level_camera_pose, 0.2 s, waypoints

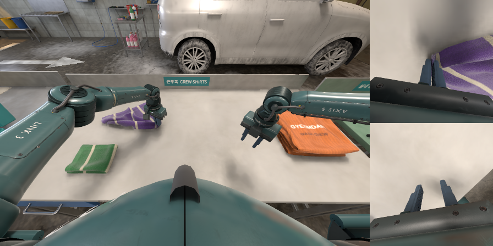R 261 436 295, 0 100 1, 71 1 -70, 39. L -152 543 488, -1 100 0, -88 -1 48, 4. Base. Head 0 48. Camera 1392, 0 74 67, 100 0 0
R565609324500600501571501430039 L462636372499600500412499548004 B500500500 E500500

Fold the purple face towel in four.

L462636372499600500412499548000 B499488500 E499500
